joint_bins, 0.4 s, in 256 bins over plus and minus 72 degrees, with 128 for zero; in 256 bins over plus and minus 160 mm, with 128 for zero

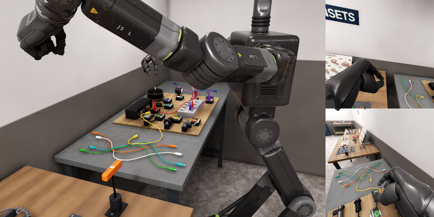R joints 57 75 -49 81 125 -77 -19, 431 -382 1115, -29 49 -82, 86 50 0, 10, tips 15 29 124, 15 65 126, 7 43 74, -10 40 66, -21 39 59. L joints 100 46 -46 35 96 -91 9, 582 418 1349, -1 -71 -70, -100 1 0, 0, tips 14 -40 124, 18 -51 125, 6 -44 68, -10 -41 60, -21 -40 55. Torso joints 389. Base. Camera 317 989 1421, 4 -93 -35, -100 -4 -2

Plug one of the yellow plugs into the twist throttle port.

128 128 128 128 128 128 128 27 128 128 128 128 128 128 128 128 128 128 128 128 128 128 128 128 128 128 127 128 128 127 0 128 128 128 128 128 128 128 128 128 128 128 128 128 128 128 128 130 134 129
